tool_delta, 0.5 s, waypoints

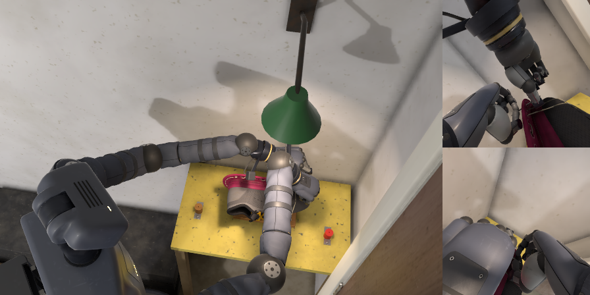R 264 1268 672, -9 99 11, 98 10 -17, 3, tips 17 34 107, 18 60 108, 6 44 74, -10 40 66, -22 39 60. L 278 1264 725, 54 84 -11, -82 55 16, 0, tips 17 -39 106, 20 -51 108, 6 -46 63, -11 -43 56, -22 -42 51. Base. Camera 1487, 1 83 55, 100 -1 0

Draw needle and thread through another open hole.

R500499499500500500497t500505500i501490500m500500500r500500500l500500499 L500500500t501489494i502512491m500500500r500500500l501500501 B500500500
